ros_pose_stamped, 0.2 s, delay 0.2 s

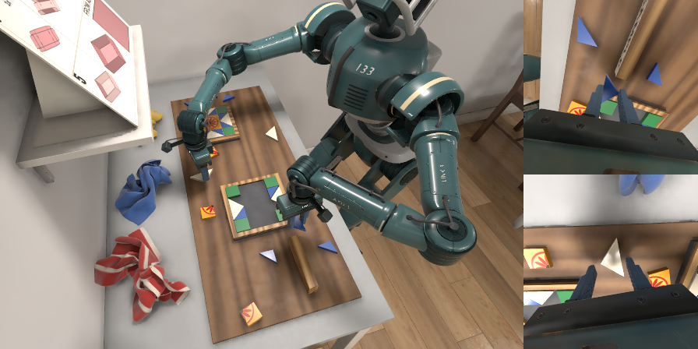R 552 -93 50, 0 0 -100, 5 -100 0, 53. L 378 222 83, 0 1 -100, 100 -1 0, 27. Base. Camera 652 602 842, -26 -58 -77, -91 42 -1
right_pose: {position: {x: 0.5524, y: -0.0929, z: 0.0499}, orientation: {x: -1.000, y: -0.023, z: 0.000, w: 0.001}}
right_gripper: {position: 0.0528}
left_pose: {position: {x: 0.3775, y: 0.2218, z: 0.0832}, orientation: {x: -0.712, y: -0.703, z: -0.005, w: 0.002}}
left_gripper: {position: 0.0268}
base: {forward: 0.0000, left: 0.0000, turn_left: 0.000}

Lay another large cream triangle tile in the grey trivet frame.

right_pose: {position: {x: 0.5523, y: -0.0929, z: 0.0500}, orientation: {x: -1.000, y: -0.023, z: 0.000, w: 0.001}}
left_pose: {position: {x: 0.3890, y: 0.1381, z: 0.0753}, orientation: {x: -0.509, y: -0.861, z: -0.002, w: -0.001}}
left_gripper: {position: 0.0171}
base: {forward: -0.0001, left: -0.0001, turn_left: 0.000}
